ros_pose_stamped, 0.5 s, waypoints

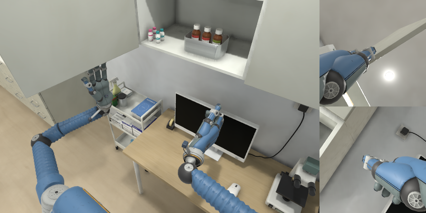R 686 -29 540, 61 79 0, 79 -61 0, 0, tips 106 152 127, 41 129 167, 8 135 178, -24 126 169. L 491 362 635, -10 -88 47, -9 -46 -88, 46, tips 92 -165 119, 47 -229 154, 8 -245 162, -30 -231 156. Camera 3 -360 1268, 57 47 -67, 61 -79 -3
right_pose: {position: {x: 0.6856, y: -0.0290, z: 0.5399}, orientation: {x: -0.634, y: -0.313, z: -0.634, w: 0.313}}
right_gripper: {position: 0.0000}
right_thumb: {thumb_x: 0.1060, thumb_y: 0.1524, thumb_z: 0.1273}
right_index: {index_x: 0.0407, index_y: 0.1294, index_z: 0.1674}
right_middle: {middle_x: 0.0082, middle_y: 0.1350, middle_z: 0.1775}
right_ring: {ring_x: -0.0235, ring_y: 0.1259, ring_z: 0.1692}
left_pose: {position: {x: 0.4910, y: 0.3618, z: 0.6349}, orientation: {x: -0.019, y: -0.514, z: 0.855, w: 0.065}}
left_gripper: {position: 0.0459}
left_thumb: {thumb_x: 0.0918, thumb_y: -0.1651, thumb_z: 0.1188}
left_index: {index_x: 0.0471, index_y: -0.2289, index_z: 0.1541}
left_middle: {middle_x: 0.0080, middle_y: -0.2450, middle_z: 0.1623}
left_ring: {ring_x: -0.0304, ring_y: -0.2313, ring_z: 0.1556}

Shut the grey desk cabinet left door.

right_pose: {position: {x: 0.6870, y: -0.0300, z: 0.5394}, orientation: {x: -0.634, y: -0.313, z: -0.634, w: 0.313}}
right_index: {index_x: 0.0406, index_y: 0.1293, index_z: 0.1674}
right_middle: {middle_x: 0.0086, middle_y: 0.1343, middle_z: 0.1777}
right_ring: {ring_x: -0.0235, ring_y: 0.1261, ring_z: 0.1693}
left_pose: {position: {x: 0.4932, y: 0.3614, z: 0.6355}, orientation: {x: -0.019, y: -0.514, z: 0.855, w: 0.065}}
left_gripper: {position: 0.0457}
left_thumb: {thumb_x: 0.0916, thumb_y: -0.1652, thumb_z: 0.1188}
left_index: {index_x: 0.0470, index_y: -0.2286, index_z: 0.1537}
left_middle: {middle_x: 0.0082, middle_y: -0.2445, middle_z: 0.1627}
